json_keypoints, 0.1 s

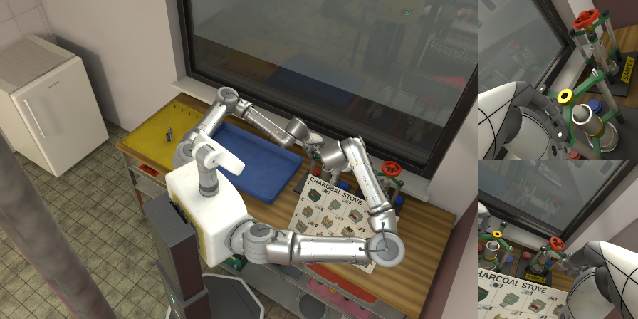R 532 -176 1255, 0 0 -100, 100 0 0, 104, tips 9 -10 133, 25 112 135, 6 113 135, -11 113 131. L 691 106 1034, 0 1 -100, -97 25 0, 19, tips 16 -37 133, 26 -73 135, 6 -70 134, -11 -45 61. Base. Camera -335 -732 2407, 39 55 -74, 81 -58 -1
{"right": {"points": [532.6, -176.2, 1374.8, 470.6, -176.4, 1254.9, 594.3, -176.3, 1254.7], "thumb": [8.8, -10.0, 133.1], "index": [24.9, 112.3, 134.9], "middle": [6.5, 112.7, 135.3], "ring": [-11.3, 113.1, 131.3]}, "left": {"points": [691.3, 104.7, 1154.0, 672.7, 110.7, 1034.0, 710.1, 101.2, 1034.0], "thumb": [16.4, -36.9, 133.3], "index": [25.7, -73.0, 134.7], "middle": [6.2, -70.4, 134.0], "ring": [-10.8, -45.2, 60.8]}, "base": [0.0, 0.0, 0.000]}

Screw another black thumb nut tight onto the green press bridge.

{"right": {"points": [532.9, -177.3, 1374.7, 470.8, -177.3, 1254.8, 594.5, -177.3, 1254.6], "thumb": [8.8, -9.9, 133.1], "middle": [6.5, 112.7, 135.4], "ring": [-11.4, 113.0, 131.4]}, "left": {"points": [691.6, 103.7, 1155.1, 681.5, 108.9, 1035.0, 702.6, 97.6, 1035.2], "thumb": [18.4, -65.9, 120.3], "index": [23.8, -58.6, 130.8], "middle": [6.2, -61.1, 130.3], "ring": [-10.8, -46.5, 60.3]}, "base": [-0.1, -0.1, -0.001]}
